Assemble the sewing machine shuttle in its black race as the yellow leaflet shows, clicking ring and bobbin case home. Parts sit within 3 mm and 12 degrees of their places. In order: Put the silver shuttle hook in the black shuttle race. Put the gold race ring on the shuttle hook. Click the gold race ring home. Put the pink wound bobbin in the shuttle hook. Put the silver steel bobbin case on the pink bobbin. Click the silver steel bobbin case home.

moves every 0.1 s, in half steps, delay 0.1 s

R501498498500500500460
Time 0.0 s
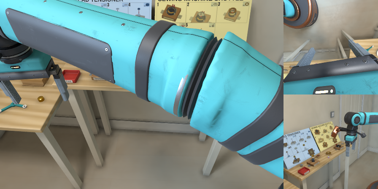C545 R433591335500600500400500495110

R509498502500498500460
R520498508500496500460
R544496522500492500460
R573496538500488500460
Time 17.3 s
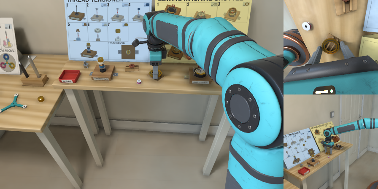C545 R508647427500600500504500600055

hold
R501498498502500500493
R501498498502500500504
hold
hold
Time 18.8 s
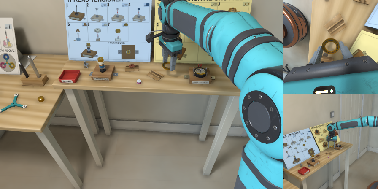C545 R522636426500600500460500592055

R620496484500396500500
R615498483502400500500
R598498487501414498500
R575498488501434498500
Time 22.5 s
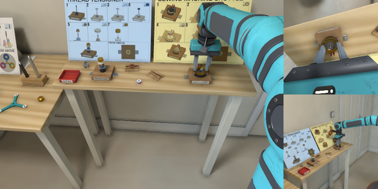C545 R556639421500600500401500510038

hold
R502504500
R502512500
R500522498
R500528498
R500536498
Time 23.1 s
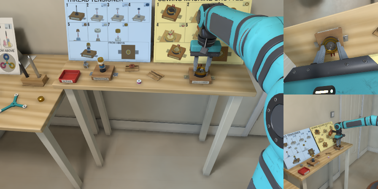C545 R556640421500600500401500510038

R500540498
R500540498
hold
R500530498
R500520498
R500510498
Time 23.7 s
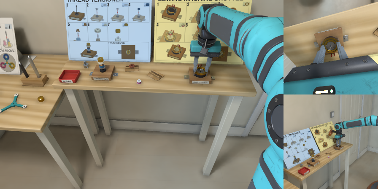C545 R556640421500600500401500510038

R500500498
R499498496
hold
hold
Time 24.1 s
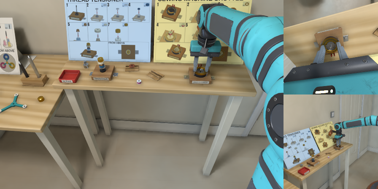C545 R556640421500600499401500510038

R500496498
R500484498
R498472499
R489464496500498500500
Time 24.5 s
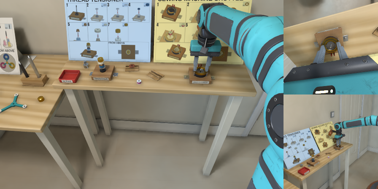C545 R556639421500600500401500510038

R476464495500492500497
R453474495500484500500
R430486492500474500500
R407496489500466500500
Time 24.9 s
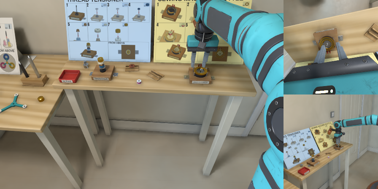C545 R552634421500600500400500506035

R394498488500462500500
R388498488500460502500
R386498488500458502500
R384498488500458502500
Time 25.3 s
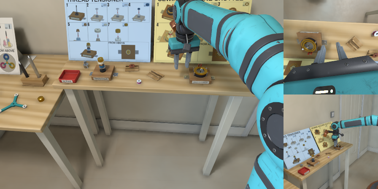C545 R532634419501600500402500481035

R384498488500458502500
R384498488500458502500
R386498488500458502500
R388498488500458500500
